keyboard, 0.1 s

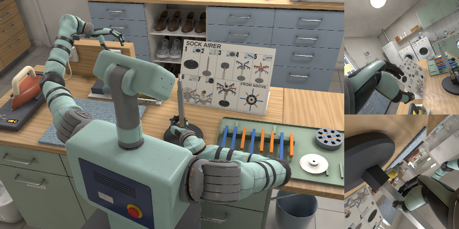R -22 887 1040, 24 1 97, -97 2 24, 15, tips 12 24 104, 18 52 105, 3 52 105. L -283 664 1266, 49 84 -23, -87 43 -25, 48, tips 13 -9 104, 18 -70 105, 3 -70 105. Base. Camera 1879, -4 64 77, 100 7 0

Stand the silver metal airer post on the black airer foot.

R> thumb -1 -14 5 index 0 17 4 middle 0 10 2
